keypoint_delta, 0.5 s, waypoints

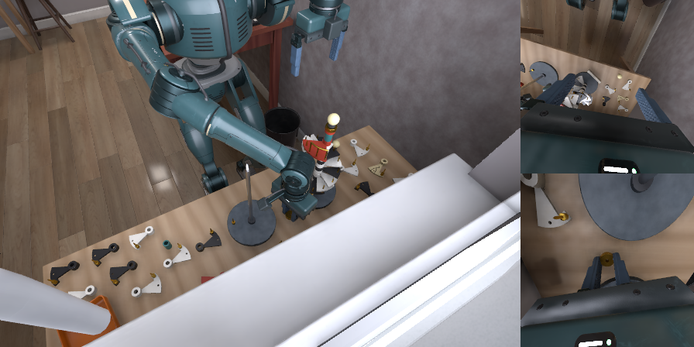R 77 660 320, 1 100 0, -68 1 73, 22. L 131 378 591, 0 100 0, 85 0 53, 110. Base. Camera 677, -1 82 57, 100 1 0

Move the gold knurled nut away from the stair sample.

R473368507488501519512500480 L500500500 B500500500
